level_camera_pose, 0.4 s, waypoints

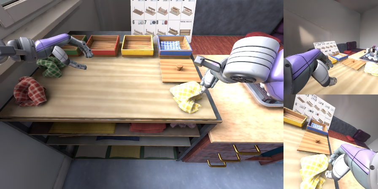R 227 329 314, -7 99 7, 47 -3 88, 27, tips 15 26 124, 21 68 125, 4 68 125, -13 68 121. L -196 254 372, 64 76 10, -32 38 -87, 35, tips 15 -22 124, 21 -71 126, 4 -72 125, -12 -72 121. Base. Head 0 50. Camera 436, 0 77 64, 100 0 0
R557582328493599507547497588027t500500500i500500500m500500500r500500500 L451564343564576510468538413035t500500500i500500500m500500500r500500500 B500500500 E500500

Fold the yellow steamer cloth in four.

R557595323496600503557500582027 L441564336570571504464541416034
